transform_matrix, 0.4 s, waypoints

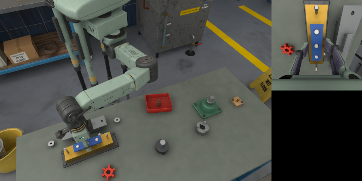R 558 -444 933, 0 0 -100, -93 36 0, 50. Base. Camera 958 -509 1670, -48 43 -77, 68 73 -2
matrix: -0.359 -0.933 0.000 0.558 -0.933 0.359 0.001 -0.444 -0.001 0.001 -1.000 0.933; gripper: 0.050
base: 0.000 0.000 0.000

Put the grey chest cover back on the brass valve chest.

matrix: -0.217 -0.974 0.057 0.557 -0.976 0.216 -0.026 -0.443 0.013 -0.062 -0.998 0.975; gripper: 0.090
base: 0.000 -0.001 0.000
